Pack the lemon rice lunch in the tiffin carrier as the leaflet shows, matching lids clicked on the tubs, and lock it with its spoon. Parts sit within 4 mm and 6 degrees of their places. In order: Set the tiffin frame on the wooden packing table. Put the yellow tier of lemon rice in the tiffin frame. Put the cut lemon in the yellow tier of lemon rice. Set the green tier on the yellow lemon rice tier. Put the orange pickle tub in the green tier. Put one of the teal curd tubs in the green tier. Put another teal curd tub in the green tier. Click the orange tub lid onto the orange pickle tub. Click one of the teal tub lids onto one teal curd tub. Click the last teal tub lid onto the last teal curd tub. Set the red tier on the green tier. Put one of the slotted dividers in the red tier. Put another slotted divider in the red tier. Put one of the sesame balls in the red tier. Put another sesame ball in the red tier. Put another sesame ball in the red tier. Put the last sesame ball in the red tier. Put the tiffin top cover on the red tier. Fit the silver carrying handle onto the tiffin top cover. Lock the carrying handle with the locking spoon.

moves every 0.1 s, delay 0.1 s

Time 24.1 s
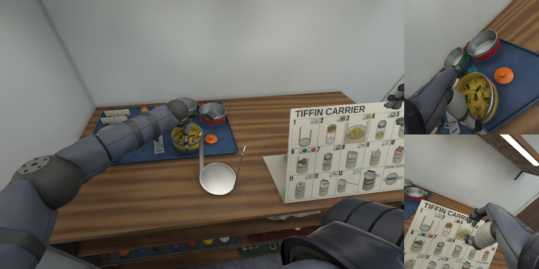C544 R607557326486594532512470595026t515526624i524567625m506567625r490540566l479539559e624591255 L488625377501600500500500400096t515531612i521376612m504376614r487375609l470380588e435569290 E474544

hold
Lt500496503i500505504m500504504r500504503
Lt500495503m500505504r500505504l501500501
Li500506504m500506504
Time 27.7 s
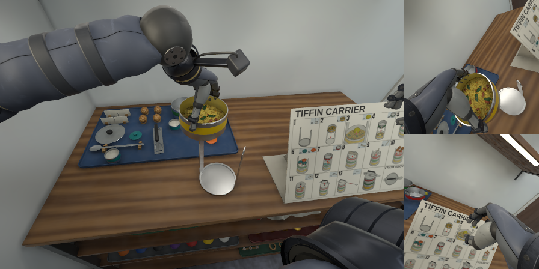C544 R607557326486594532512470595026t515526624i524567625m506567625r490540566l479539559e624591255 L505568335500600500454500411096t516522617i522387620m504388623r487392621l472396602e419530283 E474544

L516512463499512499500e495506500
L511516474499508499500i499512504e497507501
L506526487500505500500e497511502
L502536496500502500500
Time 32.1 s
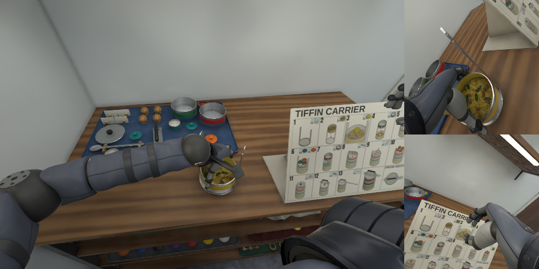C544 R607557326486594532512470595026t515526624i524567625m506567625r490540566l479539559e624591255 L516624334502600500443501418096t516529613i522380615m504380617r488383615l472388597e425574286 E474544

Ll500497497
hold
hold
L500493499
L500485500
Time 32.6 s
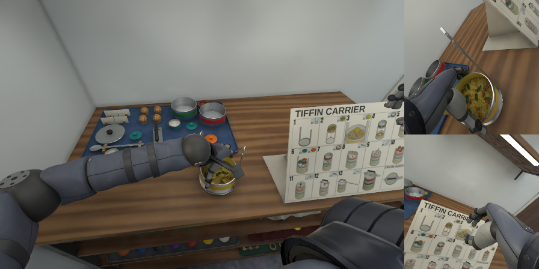C544 R607557326486594532512470595026t515526624i524567625m506567625r490540566l479539559e624591255 L516625334502600500443501418096t515526614i521380615m504379616r487379613l472385595e425574286 E474544

L499474500
L499464500
L496456500e495472503
L494452501500499500500e494459503
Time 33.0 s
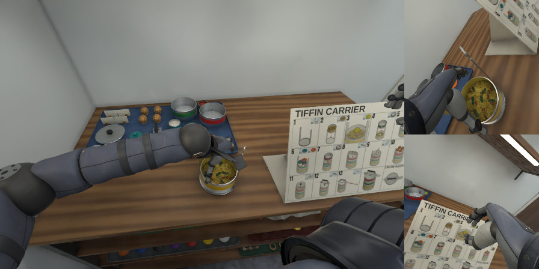C544 R607557326486594532512470595026t515526624i524567625m506567625r490540566l479539559e624591255 L516614334502600500443501418096t515526614i521380615m504379616r487379613l472385595e425569287 E474544

Re500500499 L489451502500497500500e491448500
L484451503500496500500e489446496
L477454504500494500500e486449491
L471458505500493500500e483460488
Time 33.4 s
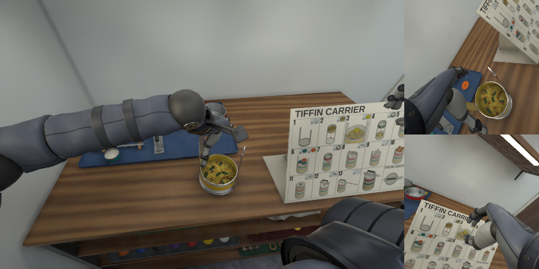C544 R607557326486594532512470595026t515526624i524567625m506567625r490540566l479539559e624591255 L511594335502600500446501416096t515526614i521380615m504379616r487379613l472385595e421549287 E474544

L465463507500491501500e481473487
L461467508499490501500e479482486
L458470508499490500500e478485485
L457472508500490500500
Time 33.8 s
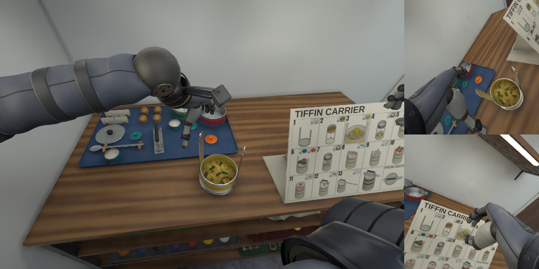C544 R607557326486594532512470595026t515526624i524567625m506567625r490540566l479539559e624591255 L497577338501600500457500410096t515526614i521380615m504379616r487379613l472385595e413536282 E474544

L459472507500490501500
L463472507500491501500
L471474506500493501500
L480479504500495501500
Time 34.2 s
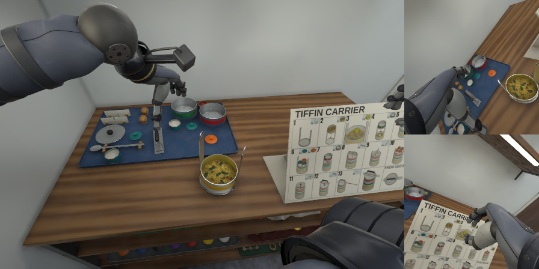C544 R607557326486594532512470595026t515526624i524567625m506567625r490540566l479539559e624591255 L480565341501600500471500404096t515526614i521380615m504379616r487379613l472385595e404531275 E474544

L490488502500497501500
L497496500
hold
hold
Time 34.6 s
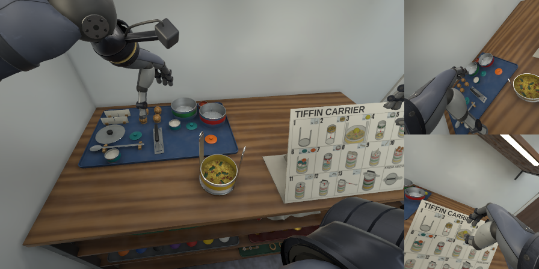C544 R607557326486594532512470595026t515526624i524567625m506567625r490540566l479539559e624591255 L474559342500600500476500403096t515526614i521380615m504379616r487379613l472385595e403528273 E474544

L500500500
B500500497
B500500490
B500500482
B500500475
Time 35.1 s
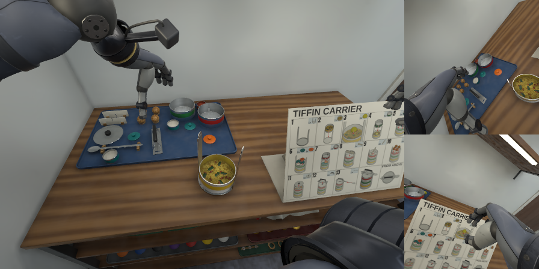C544 R607557326486594532512470595026t515526624i524567625m506567625r490540566l479539559e624591256 L474559342500600500476500403096t515526614i521380615m504379616r487379613l472385595e403528272 E474544

L501500500 B500500469
L501500500 B500500462
B500500456
R501500499 B500500450
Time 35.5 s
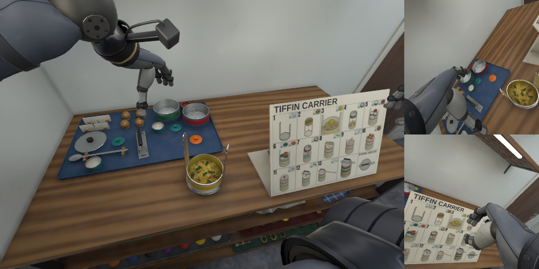C544 R607557326486594532512470595026t515526624i524567625m506567625r490540566l479539559e623591257 L475560342500600500476500403096t515526614i521380615m504379616r487379613l472385595e402528272 E474544

L501500500 B500500445
B500500439
B500500434
B500500430
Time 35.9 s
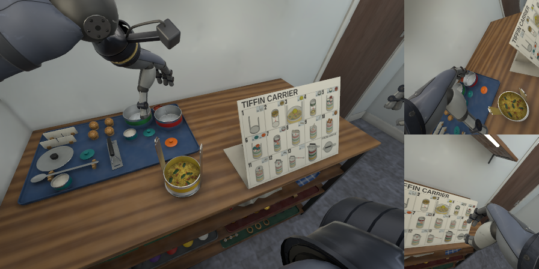C544 R608557326486594532512470595026t515526624i524567625m506567625r490540566l479539559e623591258 L475560342500600500476500403096t515526614i521380615m504379616r487379613l472385595e402528271 E474544

B500500426
B500500423
R501499499 B500500420
B500500418
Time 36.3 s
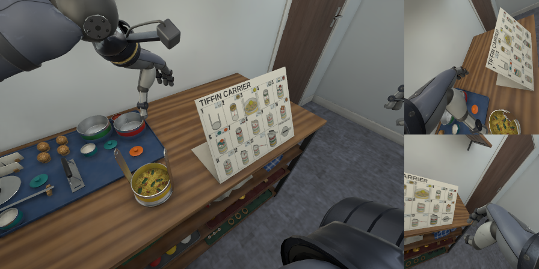C544 R608557326486594532512470595026t515526624i524567625m506567625r490540566l479539559e624591255 L475560342500600500476500403096t515526614i521380615m504379616r487379613l472385595e403528273 E474544

R500500499 B500500416
B500500415
B500500414
B500500414
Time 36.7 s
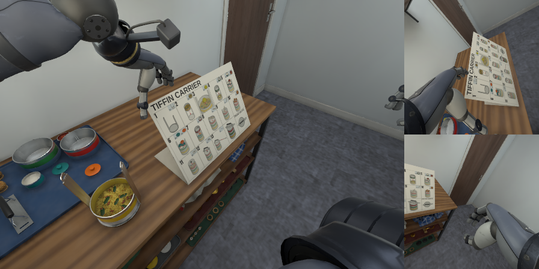C544 R608557325486594532512470595026t515526624i524567625m506567625r490540566l479539559e622591258 L475560342500600500476500403096t515526614i521380615m504379616r487379613l472385595e402528270 E474544

B500500415
B500500416
B500500418
B500500421
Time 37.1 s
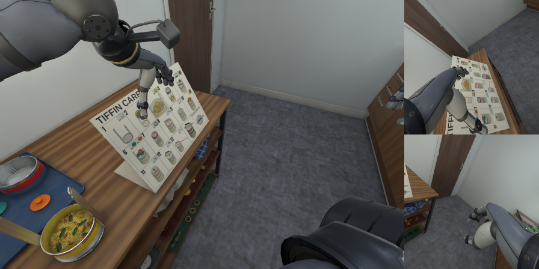C544 R608557325486594532512470595026t515526624i524567625m506567625r490540566l479539559e622591258 L475560342500600500476500403096t515526614i521380615m504379616r487379613l472385595e402528270 E474544

B500500424
B500500427
B500500431
B500500436
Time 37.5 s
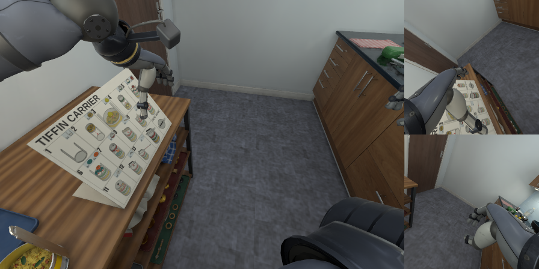C544 R608557325486594532512470595026t515526624i524567625m506567625r490540566l479539559e623591258 L475560342500600500476500403096t515526614i521380615m504379616r487379613l472385595e402528271 E474544

B500500442
R499499500 B500500447
B500500453
R499500501 B500500458
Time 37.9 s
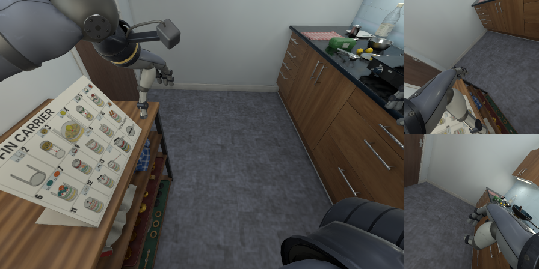C544 R608557325486594532512470595026t515526624i524567625m506567625r490540566l479539559e623591257 L475560342500600500476500403096t515526614i521380615m504379616r487379613l472385595e402528272 E474544

B500500465
B500500472
B500500479
L498500500 B500500486
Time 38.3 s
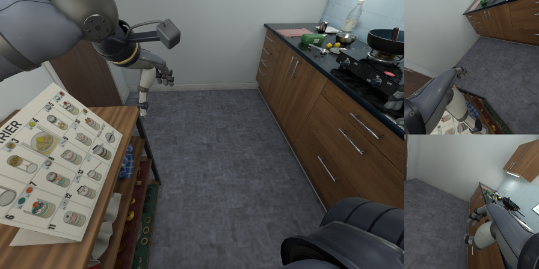C544 R608557326486594532512470595026t515526624i524567625m506567625r490540566l479539559e624591255 L475560342500600500476500403096t515526614i521380615m504379616r487379613l472385595e403528273 E474544

R498499500 B500500493
hold
R499500500 L499500499
hold
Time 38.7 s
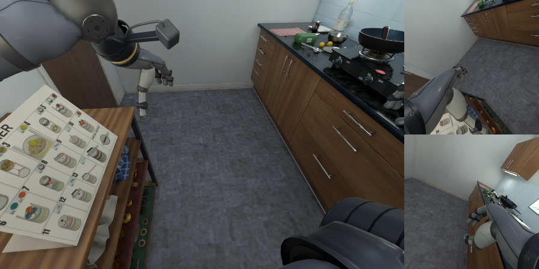C544 R607557326486594532512470595026t515526624i524567625m506567625r490540566l479539559e624591255 L474560342500600500476500403096t515526614i521380615m504379616r487379613l472385595e403528273 E474544

hold
Lm500501501
Lt500499501i500501501m500503501
Lt500496503i498505503m499520503r500510504l499498499
Lt502492505i496510506m500557491r500547502l501523511
Lt501489507i495512507m502569468r501575476l504559506
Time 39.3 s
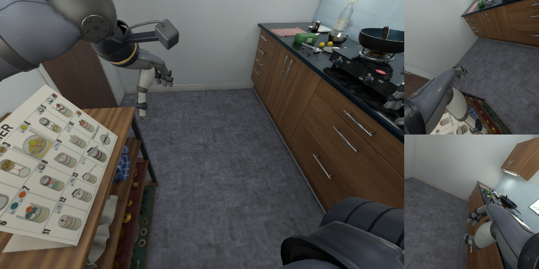C544 R607557326486594532512470595026t515526624i524567625m506567625r490540566l479539559e624591255 L474560342500600500476500403096t515524616i520383617m504391619r488385615l472385594e403528273 E474544

Lt500489506i496510505m502551459r502566457l507573478
Lm502522469r502534453l505551455
Lt499496501r501508476
Lm500502494r501501490l501502484
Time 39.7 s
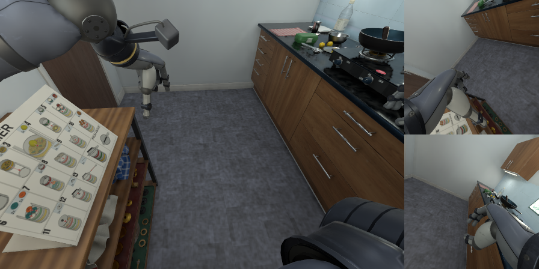C544 R607557326486594532512470595026t515526624i524567625m506567625r490540566l479539559e624591255 L474560342500600500476500403073t516513623i515394623m506454579r489460573l478461570e403528273 E474544

Lm500502496r500499497
Lm500501497r500499497l501500498
Lr500500498l500500498
Ll500500498
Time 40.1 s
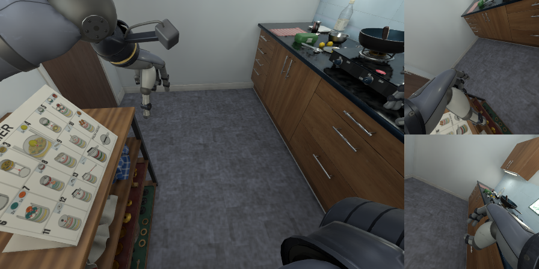C544 R607557326486594532512470595026t515526624i524567625m506567625r490540566l479539559e624591255 L474560342500600500476500403071t515512623i515394623m506456575r490459567l479461562e403528273 E474544

Ll500500499
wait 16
L500499500t500498501i500502501
L499493499t500484502i500516502
L496485498500499500500t500482502i500518502
L488476493500495500500
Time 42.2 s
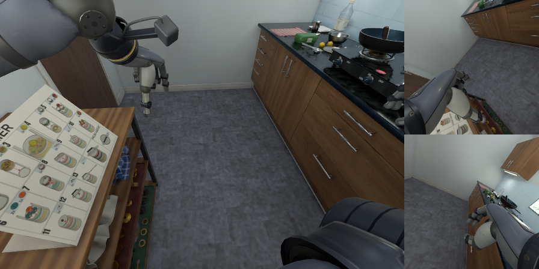C544 R607557326486594532512470595026t515526624i524567625m506567625r490540566l479539559e624591255 L474557341500600500476500403053t516500625i515408626m506456574r490460566l479461560e403527273 E474544

L479471488500491500500t500490500i500511500
L468474482500487500500t500489500i500511500
L459481477500483500500t500496500i500504500r500500499l500500499
L454488475500482500500t500499500i500502500r500500499e475490469
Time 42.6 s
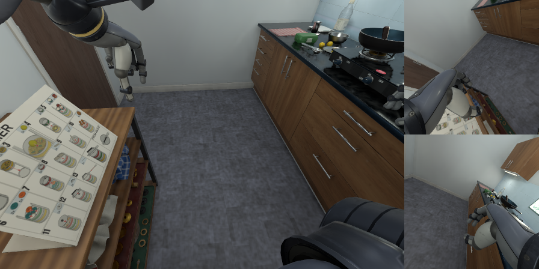C544 R607557326486594532512470595026t515526624i524567625m506567625r490540566l479539559e624591255 L463547336500600500491500400035t516488625i515420626m506456574r490460566l479461560e399523268 E474544

L454493475500482500500t500498500i500502500r501500500e475492468
L455498475500481500500r500500501
L455501475499481500500
L455503476499482501500i500503500
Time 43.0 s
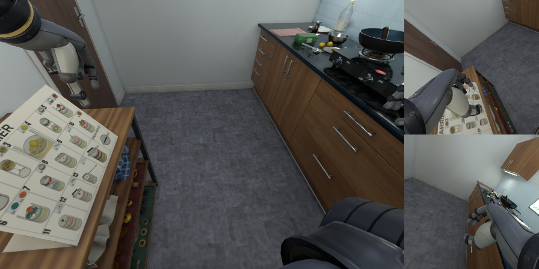C544 R607557326486594532512470595026t515526624i524567625m506567625r490540566l479539559e624591255 L444545325500600501519501402032t515486625i515421626m506456574r490460566l478461559e388520254 E474544

L455504476499482501500t500494499i500508499m500500498r500500498l501499499
L455506475500481500500t500498500i500502500m501500500r500500499l501500500e482504468
L455507475500481500500i500498500r500499500e483505467
L455508475499482501500m500500501r500500501l500500501e484508468
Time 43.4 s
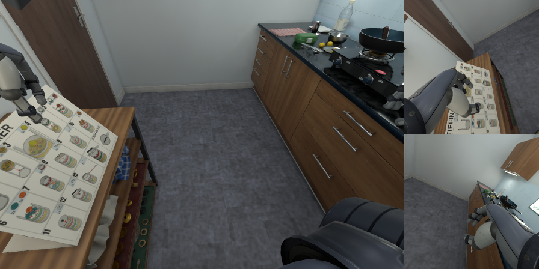C544 R607557326486594532512470595026t515526624i524567625m506567625r490540566l479539559e624591255 L424547314500600501545501411027t516483624i515426625m506456574r490460565l479461559e379522241 E474544

L455509475499482501500e486510470
L455510476500481500500e487512469
L455511476500481500500e489513471
L454512475499482500500e490514470
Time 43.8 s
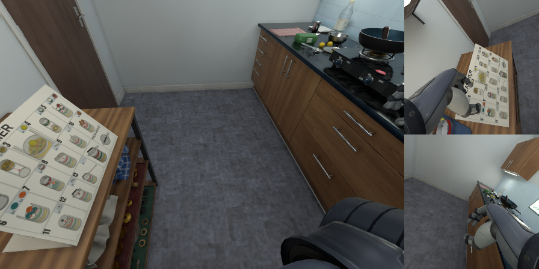C544 R607557326486594532512470595026t515526624i524567625m506567625r490540566l479539559e624591255 L402551302500600501571500429029t515484625i515422625m506456574r490460566l479461560e372528224 E474544

L455513475499482500500e492513471
L455514475500481501500
L455514475500481501500
L455515476500482500500
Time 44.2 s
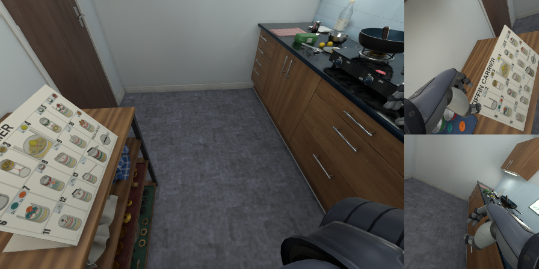C544 R607557326486594532512470595026t515526624i524567625m506567625r490540566l479539559e624591255 L383557292500600500587500451029t515484625i515422625m506456574r490460566l479461560e369535211 E474544

L455515476500482500500
L455517475499481500500
L458516477499482501500
L474510486500489501500
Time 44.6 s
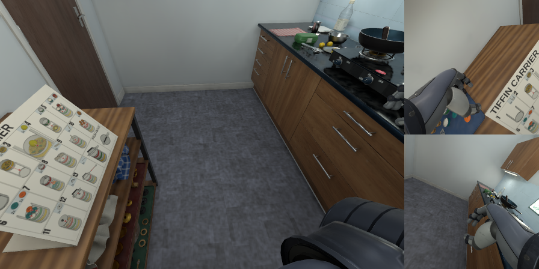C544 R607557326486594532512470595026t515526624i524567625m506567625r490540566l479539559e624591255 L364564281500600500597500477029t515484625i515422625m506456574r490460566l479461560e368541201 E474544

L491503495
hold
hold
hold
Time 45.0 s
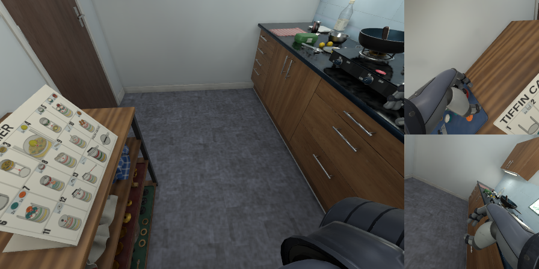C544 R607557326486594532512470595026t515526624i524567625m506567625r490540566l479539559e624591255 L361565280500600500598500480029t515484625i515422625m506456574r490460566l479461560e367542200 E474544

hold
L481508490500492500500
L463515480500485500500e501508483
L455520474500482499500e502509481
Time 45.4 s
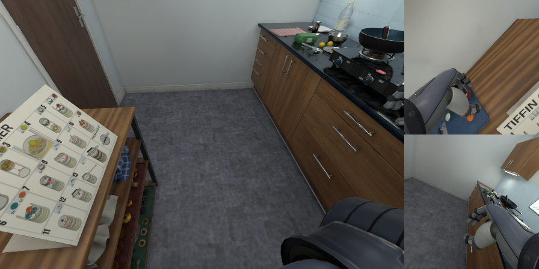C544 R607557326486594532512470595026t515526624i524567625m506567625r490540566l479539559e623591255 L356567277500600500599500487029t515484625i515422625m506456574r490460566l479461560e367543199 E474544

L454520475500482500500e502508485
L455521476500482501500
L457522476500482501500
L457523476500482500500
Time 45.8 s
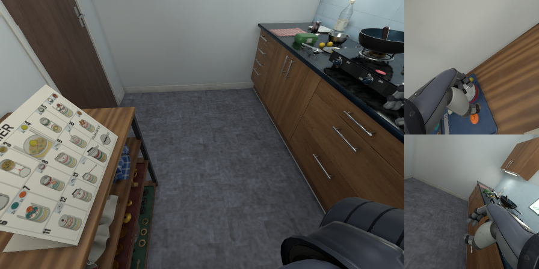C544 R607557326486594532512470595026t515526624i524567625m506567625r490540566l479539559e624591255 L335577265500600500598500517029t515484625i515422625m506456574r490460566l479461560e368548191 E474544

L457523476500482500500
L457524476500482500500
L458525477500482501500
L459527478500483501500
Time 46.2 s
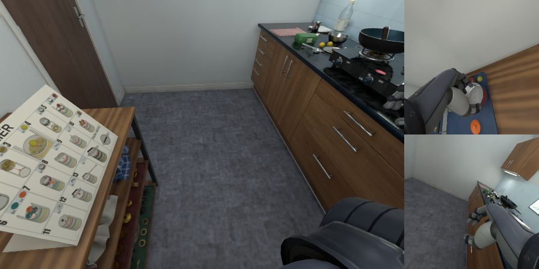C544 R607557326486594532512470595026t515526624i524567625m506567625r490540566l479539559e624591255 L318586256501600500592499540029t515484625i515422625m506456574r490460566l479461560e369550191 E474544

L460528478500484501500
L461529479500484501500e498500513
L462531480500484501500
L463534481500485501500
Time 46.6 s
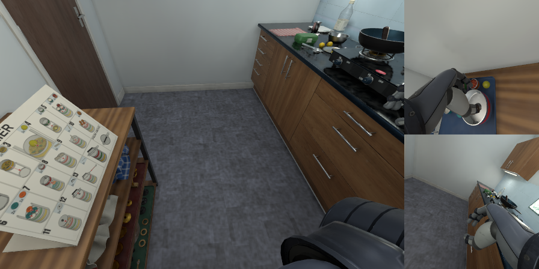C544 R607557326486594532512470595026t515526624i524567625m506567625r490540566l479539559e624591255 L299601246500600500577500564029t515484625i515422625m506456574r490460566l479461560e367551197 E474544

L467538482500486500500
L473538486500489500500
L480536490500492501500
L488530495500495501500
